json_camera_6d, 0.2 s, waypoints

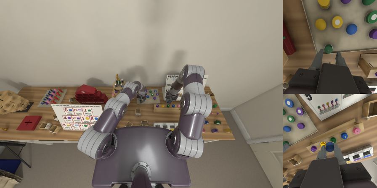R 266 68 914, 0 54 84, 97 21 -14, 28. L 4 70 1034, -1 55 83, 97 22 -14, 43. Base. Head 0 57. Camera 961, 0 -54 -84
{"right": {"position": [0.266, 0.068, 0.914], "rotation": [0.251, -0.813, 0.526, 0.968, 0.211, -0.136], "gripper": 0.028}, "left": {"position": [0.004, 0.070, 1.034], "rotation": [0.260, -0.805, 0.534, 0.966, 0.220, -0.137], "gripper": 0.043}, "base": [0.000, 0.000, 0.000], "head": [-0.001, 0.994]}

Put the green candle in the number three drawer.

{"right": {"position": [0.266, 0.068, 0.914], "rotation": [0.253, -0.813, 0.525, 0.968, 0.212, -0.138], "gripper": 0.000}, "left": {"position": [0.001, 0.070, 1.045], "rotation": [0.260, -0.806, 0.533, 0.966, 0.216, -0.144], "gripper": 0.043}, "base": [0.000, 0.000, 0.000], "head": [-0.001, 0.994]}
